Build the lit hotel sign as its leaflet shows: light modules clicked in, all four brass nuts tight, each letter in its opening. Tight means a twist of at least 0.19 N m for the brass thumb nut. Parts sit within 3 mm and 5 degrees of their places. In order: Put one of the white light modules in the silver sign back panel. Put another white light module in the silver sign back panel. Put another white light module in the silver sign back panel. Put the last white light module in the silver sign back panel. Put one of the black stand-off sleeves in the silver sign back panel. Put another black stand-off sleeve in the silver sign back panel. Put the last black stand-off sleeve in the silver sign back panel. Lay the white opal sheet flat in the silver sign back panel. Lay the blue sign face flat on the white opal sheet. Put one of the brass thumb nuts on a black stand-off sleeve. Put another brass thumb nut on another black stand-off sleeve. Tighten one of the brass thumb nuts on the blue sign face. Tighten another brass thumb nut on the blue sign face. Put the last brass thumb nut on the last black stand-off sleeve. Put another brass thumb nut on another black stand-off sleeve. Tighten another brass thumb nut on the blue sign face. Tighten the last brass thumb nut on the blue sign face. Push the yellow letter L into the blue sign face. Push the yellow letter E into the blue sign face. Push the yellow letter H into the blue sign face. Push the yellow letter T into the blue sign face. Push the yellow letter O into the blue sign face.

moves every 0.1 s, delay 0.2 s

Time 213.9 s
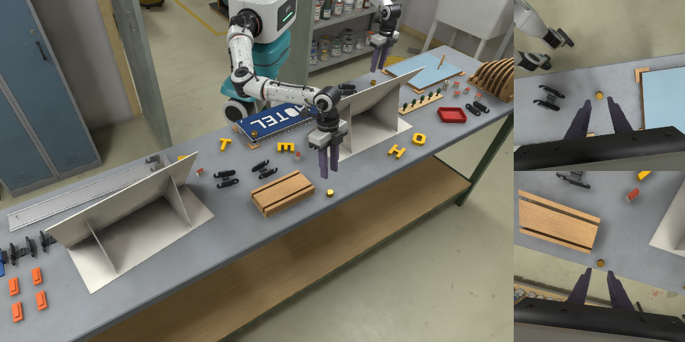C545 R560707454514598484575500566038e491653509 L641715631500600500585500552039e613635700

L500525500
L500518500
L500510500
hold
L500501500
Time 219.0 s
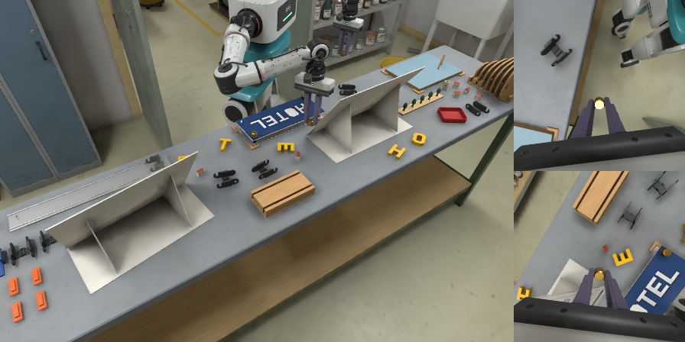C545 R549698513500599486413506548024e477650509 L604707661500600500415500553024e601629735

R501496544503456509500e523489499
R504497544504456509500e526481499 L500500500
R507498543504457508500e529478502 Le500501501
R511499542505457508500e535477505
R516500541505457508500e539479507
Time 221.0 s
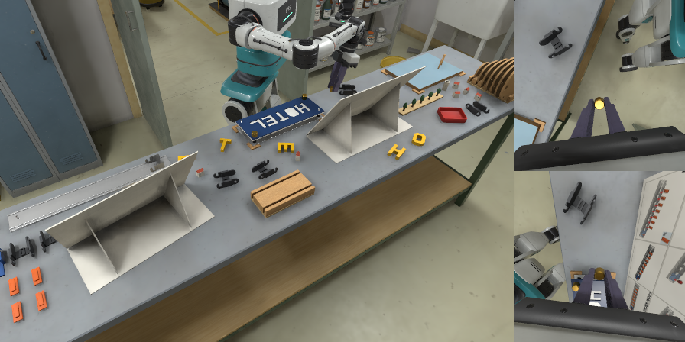C545 R581707581481598491542500409024e541642533 L601707664500600500410500543024e598630738

hold
B496500504
B484500514
B468499528
L497499502 B455498541
R498498502 B448498547
R500499501 L499499501 B448498547
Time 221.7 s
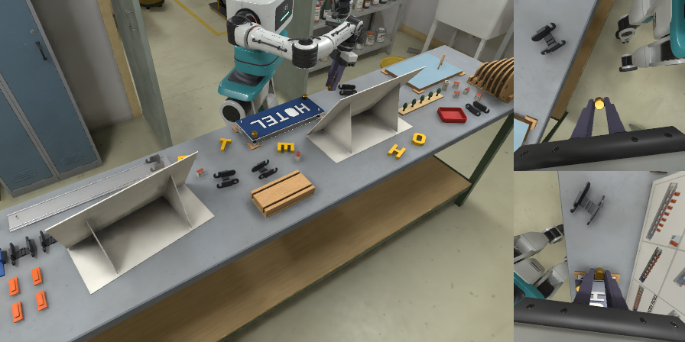C545 R578708587481598491545501411024e540642538 L595708671499600500408499539024e588629745

B454498542
B466499531
L501500498501500500500 B483500516
R502501498 L503501498 B501500504
B519500500
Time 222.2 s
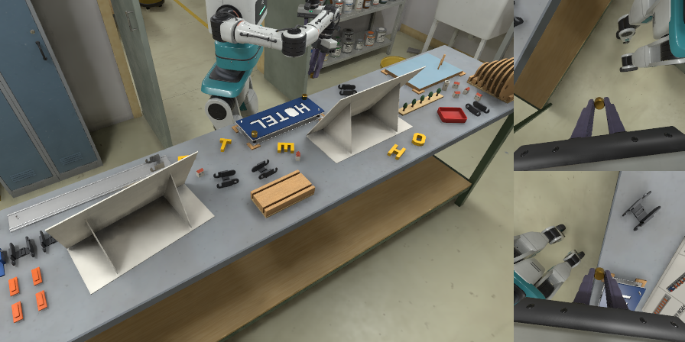C545 R562707610483598487559500419024e533642555 L564707695500600499403500524024e547630768

B535500499
B547500500
B553500500
B553500500
B546500500
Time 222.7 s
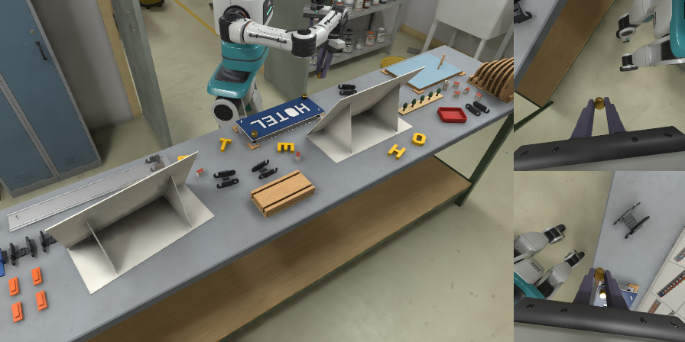C545 R574707608483598488559500420024e545642552 L576707693500600500403500524024e558629765

B535500500
B520500500
B506500498
B499500494
L498499500 B498500486
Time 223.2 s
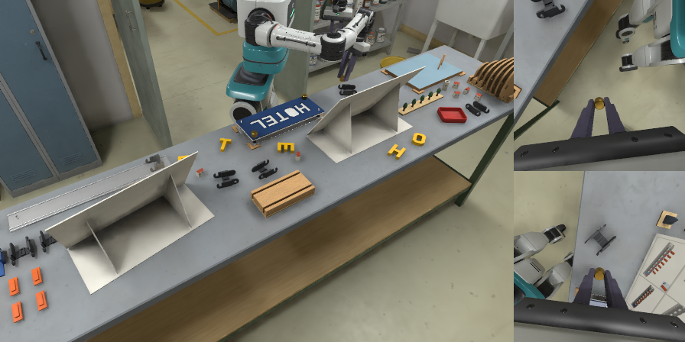C545 R596707602483598488559500419024e567642547 L598708687499600500403499524024e580629760

B500500478
L501500499 B501500470
R499500499 B501500463
B501500456
B501500449
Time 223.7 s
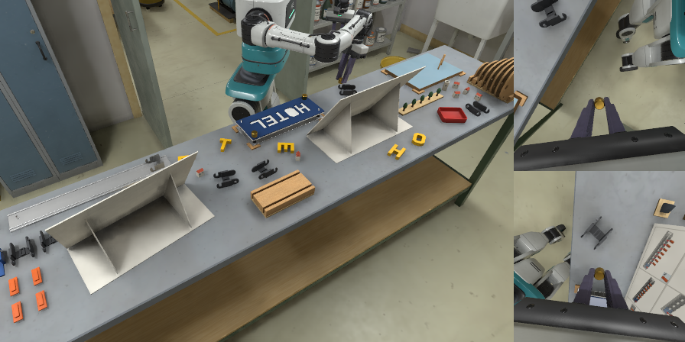C545 R592707596482598489554500416024e560642543 L600707681500600500404500530024e587629754

L500500499 B501500443
B501500437
B501500432
B501500428
R500500499 B501500425
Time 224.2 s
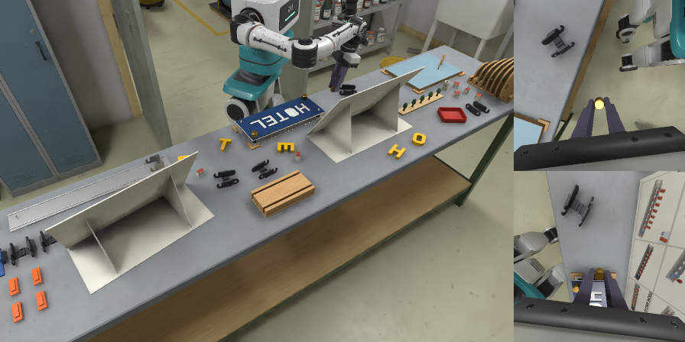C545 R580707579481598492536500407024e538642533 L605707661500600500412500548024e607629735

B501500422
B501500420
L500500499 B501500418
B501500417
B501500417
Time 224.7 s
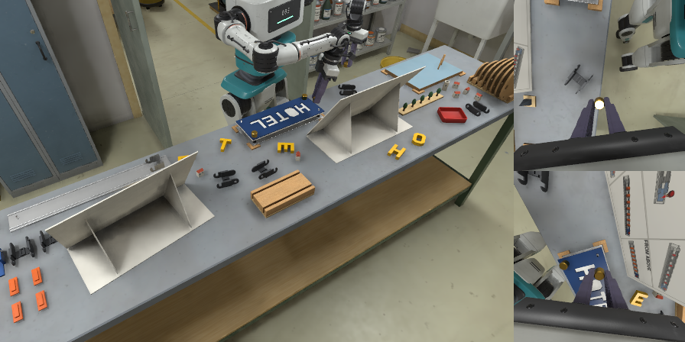C545 R558707559479598498508500400024e504642528 L605707630500600500430500571024e628629701

B501500418
B501500420
B501500422
B501500425
B501500429
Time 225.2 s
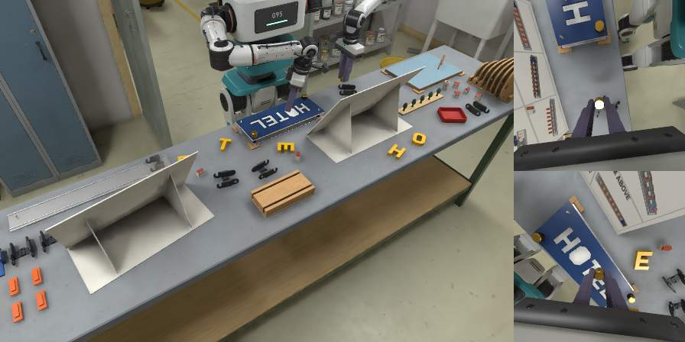C545 R528707546480598505477500403024e467642533 L595707599500600501455500589024e638629659

B501500434
B501500439
L501499501 B501500444
B501500451
B501499457
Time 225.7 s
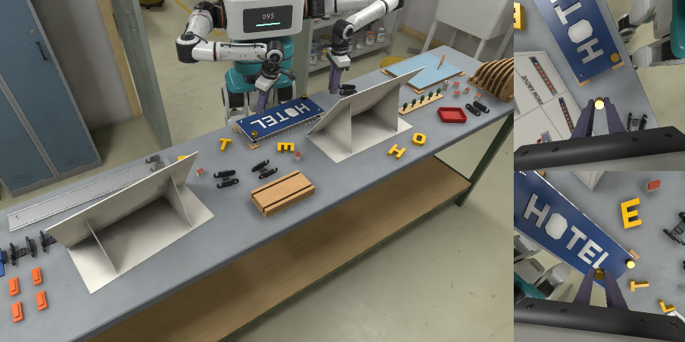C545 R501707542482598510452500412024e438642545 L579707576500600500480500598024e637629623

B500499464
R501500500 B500500472
B500501480
B500500487
L501500501
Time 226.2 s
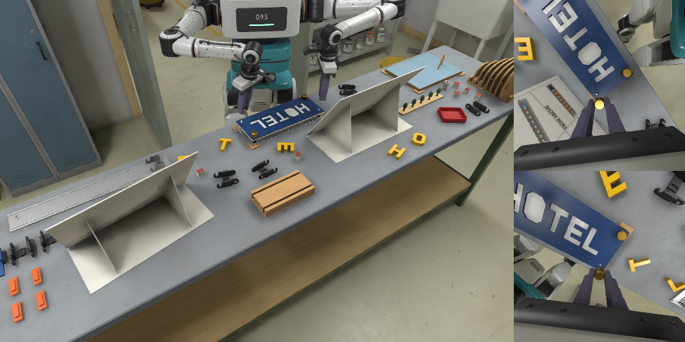C545 R484707544484598513439500420024e424642556 L567707565500600500495500600024e631629603

L500500501
hold
R501499500
hold
hold
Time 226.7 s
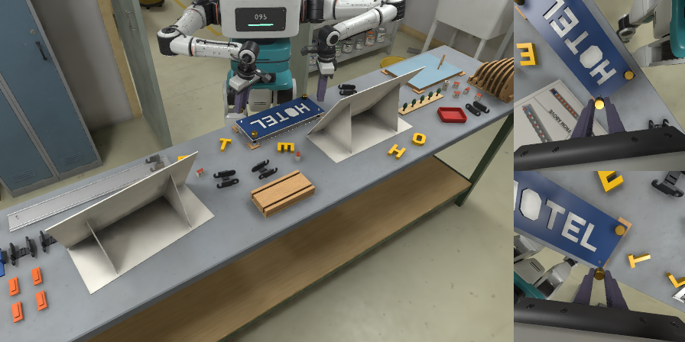C545 R483707544484598513438500422024e422642558 L566707564500600500497500600024e631629600

hold
R501508500 L501508500
R501517500 L502516499
R501520499 L502519499
R501517499 L500516500
R500510500 L500510500
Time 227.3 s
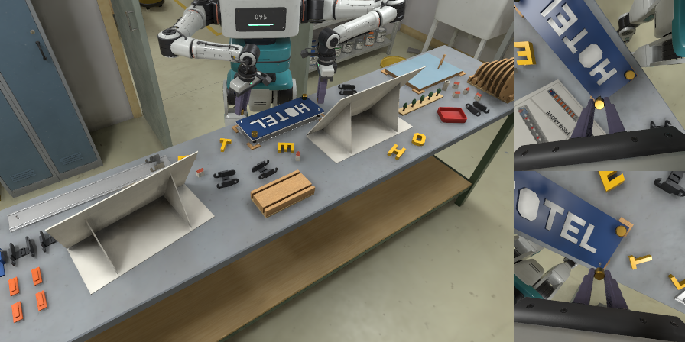C545 R483711544484598513438500422024e422644558 L566711564500600500498500600024e631631599

L500503500
hold
hold
R501503501 L500503501
R501507501 L500507502
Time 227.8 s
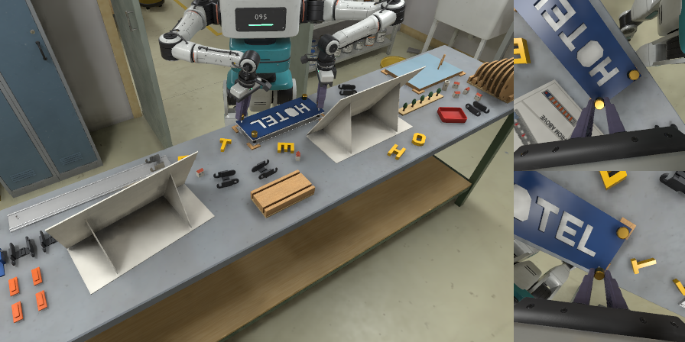C545 R483715544484598513438500422024e422646558 L566715564500600500497500600024e631633599

R500508501 L500509502
R500507500 L500507501
R500504500 L500504501
L500502501
hold
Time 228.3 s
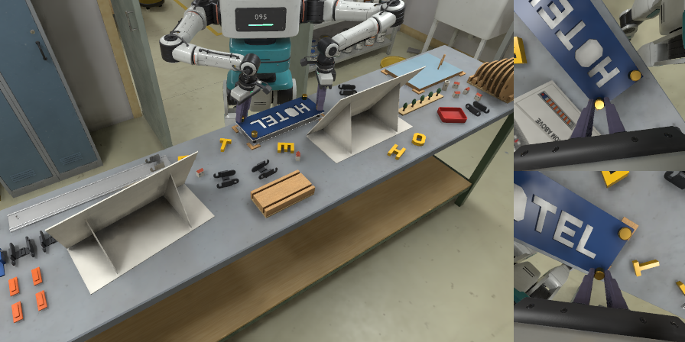C545 R483719544484598513438500422024e423648558 L566719564500600500498500600024e631634598

hold
R500501500
R500503500500500500515
R500503500500500500509
hold
hold
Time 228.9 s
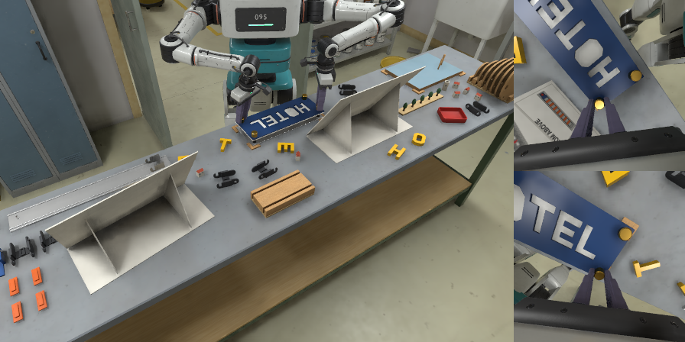C545 R483720544484598513438500422026e423649558 L566719564500600500497500600024e631634598

hold
hold
hold
R500500500498500497500
R500500500496500495500
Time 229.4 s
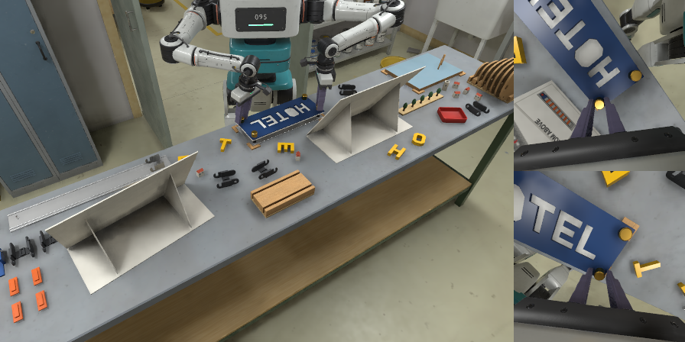C545 R483720544484598513438500422033e423649558 L566719564500600500498500600024e631634598

R500500501494500493500
R501500500493500491500
R501500500494500492500
R500500500495500493500
hold
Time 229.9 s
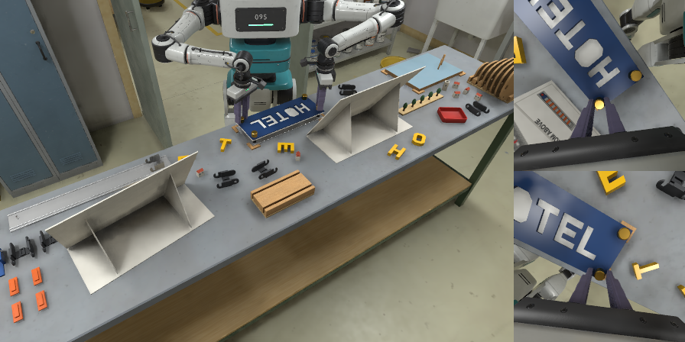C545 R483720544495600504438500422033e415649560 L566719564500600500498500600024e631634598

R500500500
hold
R500500500500500500467
hold
hold
hold
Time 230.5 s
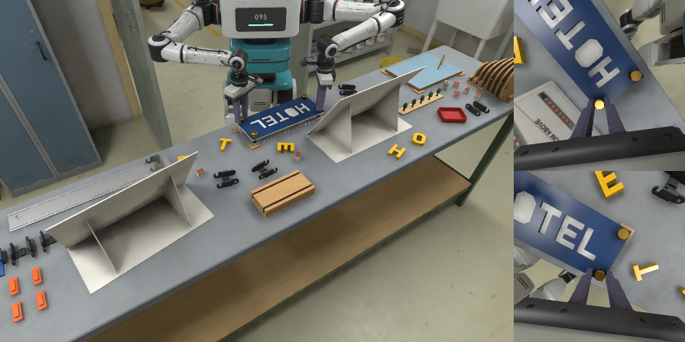C545 R484720544500600500438500422033e411650562 L566719564500600500498500600024e631634598

hold
hold
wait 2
L500502501
R500501501500504500500 L500504501500504500500
R500501501500524500500e500499500 L500503501500524500500
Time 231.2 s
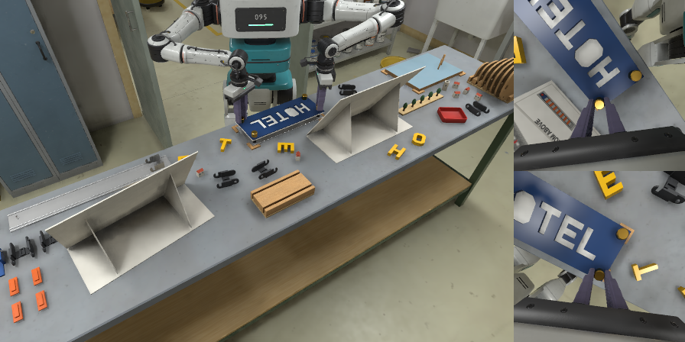C545 R483720544500600500438500422024e411650562 L566719564500600500498500600024e631634598

R500501501500544500500 L500502501500545500500
R500501501500554500500 L500502501500556500500e501498501
R500501501500557500500 L500502501501558500500
R500501501500557500500e501503500 L500502501501558500500
R500501501500556500500 L500502501500558500500
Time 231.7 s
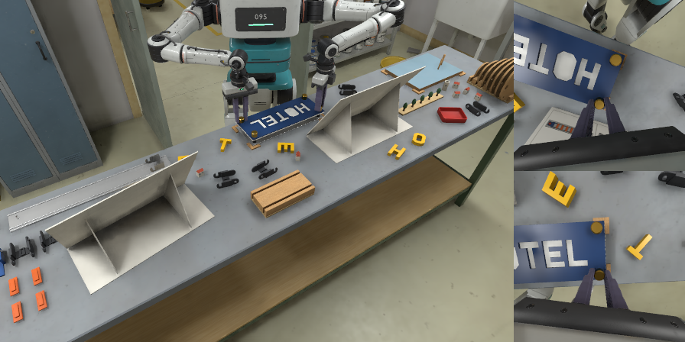C545 R483720544500600500403500476024e410650562 L566720564500600500560500580024e631634598

R500501501500556500500 L500502501500558500500
R500501501501556500500e501501500 L500502501501558500500e500499500
R500501501501556500500 L500502501501558500500
R500501501500557500500 L500502501500558500500
R500501501500557500500 L500502501500558500500e500499500
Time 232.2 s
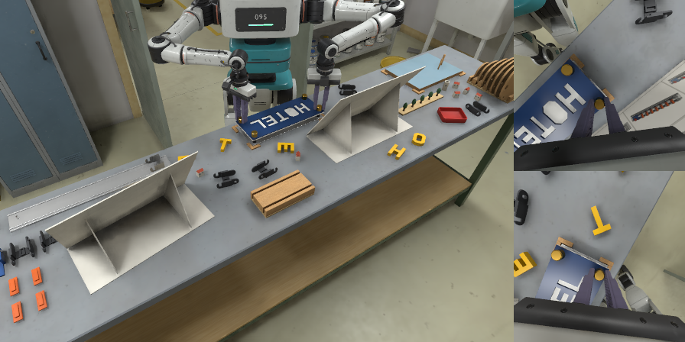C545 R483720544500600500432500573024e410652562 L566720564500600500599500485024e631634598

R500501501500556500500 L500502501500558500500
R500501501500556500500 L500502501501558500500
R500501501501556500500e500503500 L500502501501558500500e498499498
R500501501501556500500 L500502501500559500500
R500501501500557500500 L500502501500559500500
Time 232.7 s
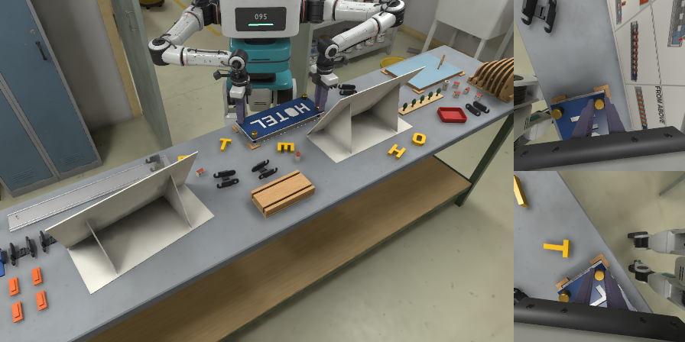C545 R483720544500600500530500595024e411654563 L566720564500600500534500406024e631634598

R500501501500557500500 L500502501501558500500e500501499
R500501501500556500500 L500502501500558500500
R500501501500556500500 L500502501500558500500e499499499
R500501501500556500500 L500502501500558500500
R500501501500556499500e499503501 L500502501500558499500
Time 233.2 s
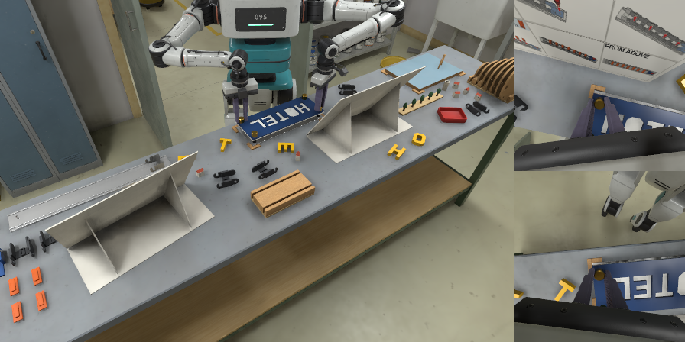C545 R483720544500600500598500520024e411656563 L566720564500600499433499426024e631634598

R500501501500557499500 L500502501500558499500e497499497
R500501501501557499500 L500502501501558500500
R500501501501556500500 L500502501501558500500
R500501501500556500500 L500502501500558500500e499499499
R500501501500553500500 L500502501500554500500
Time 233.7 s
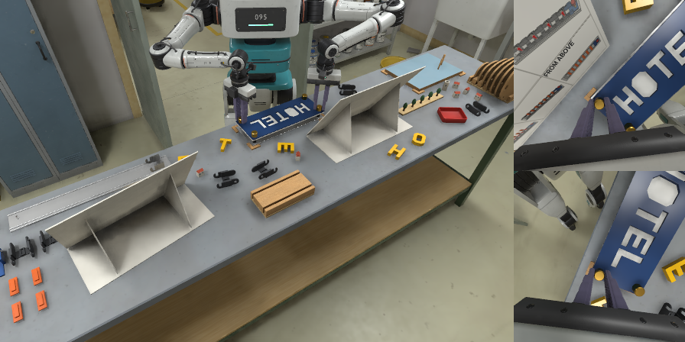C545 R483720544500600500565500424024e411658563 L566720564500600500403500524024e631634598

R500501501500533500500 L500502501500535500500
hold
R501501501500502500500
hold
hold
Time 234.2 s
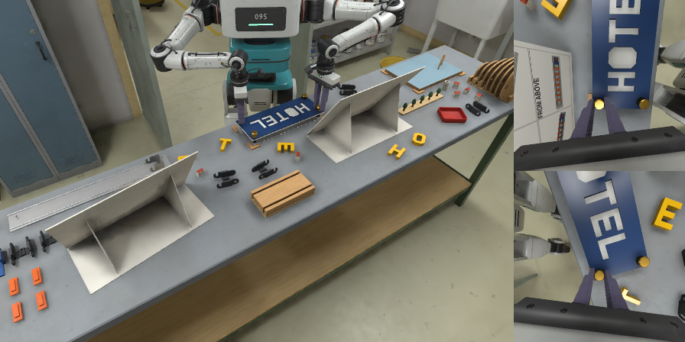C545 R483720544500600500510500401024e411660563 L566720564499600500435500576024e631633598

L500500500
hold
hold
hold
R500501501500499500514 L500500500500500500515
R500501501500499500509 L500500500500500500509
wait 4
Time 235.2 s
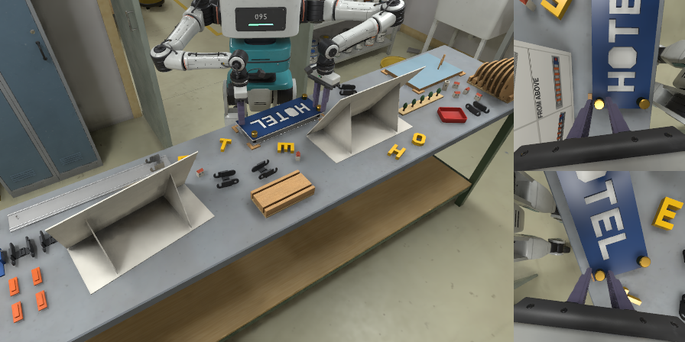C545 R483720544500600500510500400033e411660564 L566720564500600500435500576033e631633598

R500500499500498500500 L500500500500498500500
R500500500500480500500 L500501500500480500500
R501500500500456500500 L500502501500457500500
R501500500500443500500 L501502501500444500500e498499499
R500500500500441500500 L500501500500441500500
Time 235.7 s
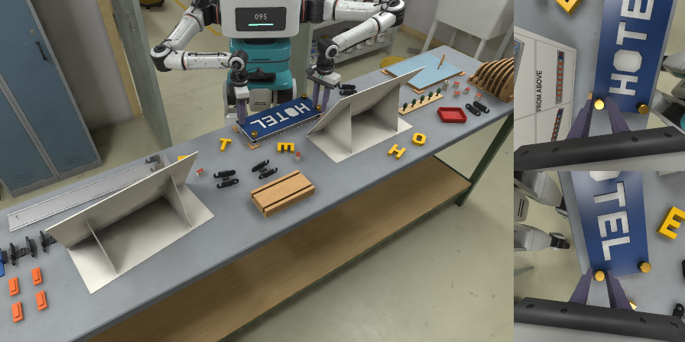C545 R483721544500600500531500405033e411660563 L566720564500600500421500561033e631634598

R499500500500441500500 L500500500500440500500
R500500500500440500500e499492499 L500500500500440500500
R500500500500440500500 L500500500500440500500
R500500500500440500500 L500500500500440500500e499499499
R500500500501440500500 L500500500500441500500
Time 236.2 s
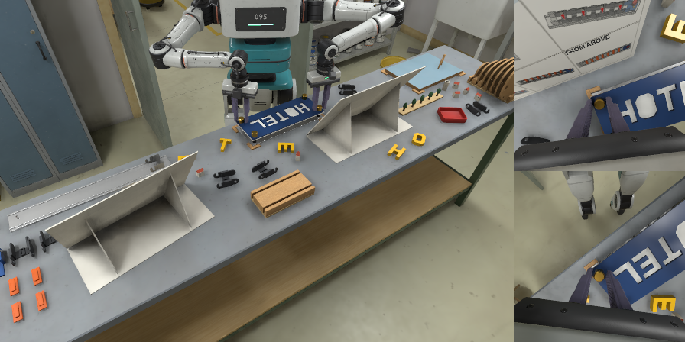C545 R484720544500600499599500486033e411657563 L566720564500600500410500456033e631634598

R500500499500441500500 L500500500500441501500
R500500499500441500500e500494499 L500500500500440501500e502500502
R500500500500440500500 L500500500500440500500
R500500500500440500500 L500500500500440500500
R500501500499440500500 L500500500500440500500e501500501
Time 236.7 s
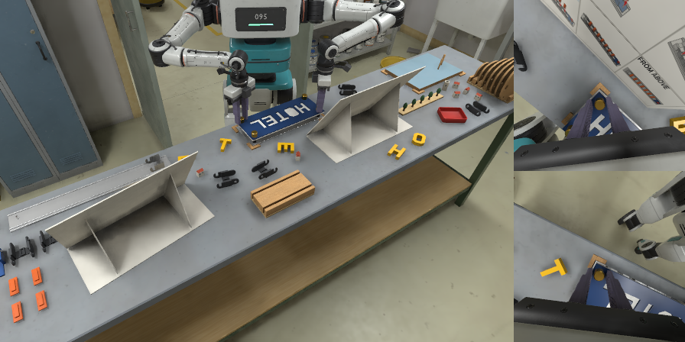C545 R484720544500600500556500583033e411655563 L566720564500600500501500400033e631634598

R500500500499440500500 L500500500500441500500
R499500500500441500500e501494499 L500500500500441500500
R500500500500441500500 L500500500500440500500
R501500500500440500500 L500500500500440500500e501499501
R500500500500440500500 L500500500500440500500
